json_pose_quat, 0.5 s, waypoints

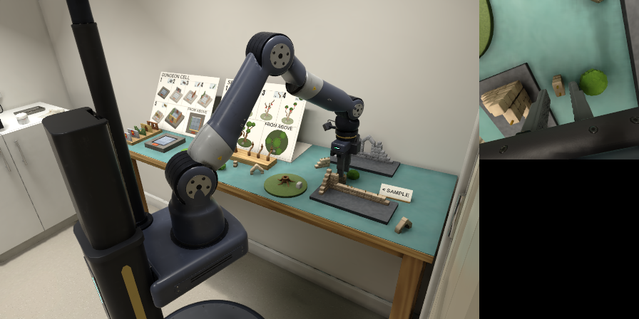R 570 -106 50, 0 0 -100, 99 15 0, 30. Base. Camera -256 -647 598, 53 72 -46, 78 -62 -7
{"arm": {"position": [0.570, -0.106, 0.050], "rotation": [0.001, 0.650, 0.760, 0.000], "gripper": 0.030}, "base": [0.000, 0.000, 0.000]}

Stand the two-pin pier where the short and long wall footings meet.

{"arm": {"position": [0.570, -0.107, 0.029]}}
